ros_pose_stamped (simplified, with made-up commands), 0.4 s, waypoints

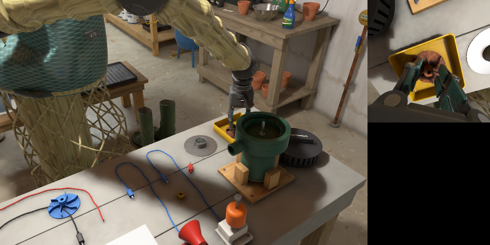R 706 135 44, 0 0 -100, -92 -39 0, 40. Camera 955 -755 688, -39 72 -57, 89 46 -3
pose: {position: {x: 0.7056, y: 0.1353, z: 0.0435}, orientation: {x: -0.834, y: 0.552, z: -0.001, w: 0.002}}
gripper: {position: 0.0396}

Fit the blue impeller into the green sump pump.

pose: {position: {x: 0.7051, y: 0.1344, z: 0.0557}, orientation: {x: -0.834, y: 0.552, z: -0.001, w: 0.002}}
